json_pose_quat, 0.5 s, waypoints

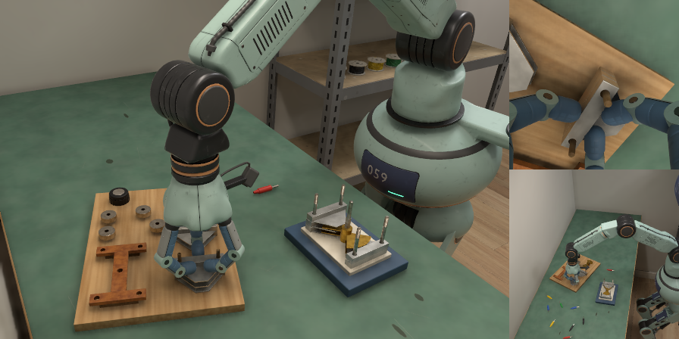R 600 48 35, 2 4 -100, 53 85 5, 18, tips 0 -21 133, 13 8 133, -13 8 133. Base. Camera 890 457 497, -59 -62 -52, -74 67 3
{"arm": {"position": [0.600, 0.048, 0.035], "rotation": [0.005, 0.274, 0.961, 0.023], "gripper": 0.018, "thumb": [0.000, -0.021, 0.133], "index": [0.013, 0.008, 0.133], "middle": [-0.013, 0.008, 0.133]}, "base": [0.000, 0.000, 0.000]}

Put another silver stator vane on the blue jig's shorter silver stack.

{"arm": {"gripper": 0.000, "thumb": [0.000, -0.015, 0.131], "index": [0.007, 0.004, 0.129], "middle": [-0.007, 0.004, 0.129]}}
